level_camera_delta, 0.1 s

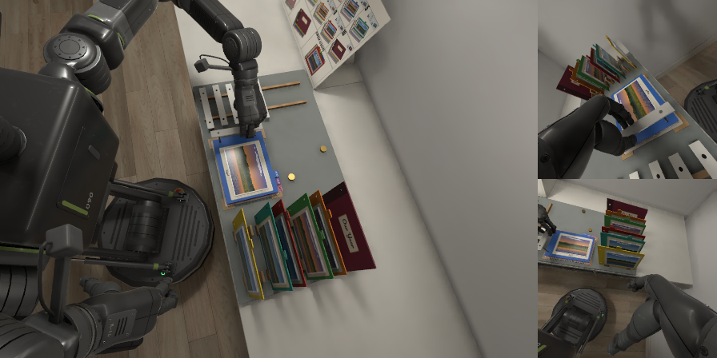R -177 488 -19, -41 88 25, 89 44 -9, 96, tips 15 -12 123, 23 106 124, 6 106 125, -10 40 66, -22 39 60. L -8 706 392, -4 100 -3, -28 2 96, 16, tips 14 -32 125, 23 -63 125, 7 -63 126, -10 -42 57, -22 -42 51. Base. Camera 1592, 9 94 32, 100 -9 0

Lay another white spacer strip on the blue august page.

R500500500t500500500m500500500r500500501l501500500 L500500500500500498485t501491497i500504499m499503499r500501501l500500500 B500500500
